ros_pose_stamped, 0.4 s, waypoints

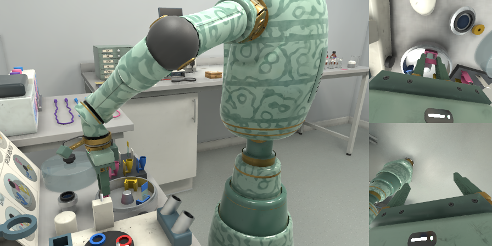R 185 -570 290, 0 0 -100, 0 -100 0, 110. L 318 504 74, -2 -2 -100, 80 -60 0, 25. Base. Camera -139 1014 483, 38 -86 -33, -91 -41 1
right_pose: {position: {x: 0.1848, y: -0.5702, z: 0.2903}, orientation: {x: -1.000, y: 0.000, z: 0.000, w: 0.000}}
right_gripper: {position: 0.1100}
left_pose: {position: {x: 0.3184, y: 0.5038, z: 0.0741}, orientation: {x: 0.893, y: 0.450, z: -0.015, w: 0.005}}
left_gripper: {position: 0.0248}
base: {forward: 0.0000, left: 0.0000, turn_left: 0.000}

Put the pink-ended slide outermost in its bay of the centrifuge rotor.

right_pose: {position: {x: 0.1849, y: -0.5703, z: 0.2902}, orientation: {x: -1.000, y: 0.000, z: 0.000, w: 0.000}}
left_pose: {position: {x: 0.3179, y: 0.5032, z: 0.0725}, orientation: {x: 0.893, y: 0.450, z: -0.015, w: 0.005}}
left_gripper: {position: 0.0215}
